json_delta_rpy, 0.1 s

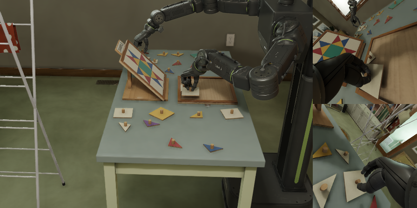R 696 -283 47, -1 0 -100, 94 35 -1, 25, tips 12 20 105, 20 58 105, 5 58 106, -8 34 55, -19 33 49. L 448 151 50, 0 -1 -100, -68 73 0, 6, tips 12 -29 104, 20 -45 105, 5 -49 105, -8 -34 53, -18 -33 48. Base. Camera 540 1665 797, 3 -88 -48, -100 -4 0

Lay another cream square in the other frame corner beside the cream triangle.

{"right": {"position": {"x": -0.5, "y": -0.9, "z": -0.8}, "rotation": {"roll": 0.4, "pitch": -0.2, "yaw": -0.1}}, "left": {"position": {"x": 0.3, "y": 0.0, "z": -1.7}, "grip": 0.02}}
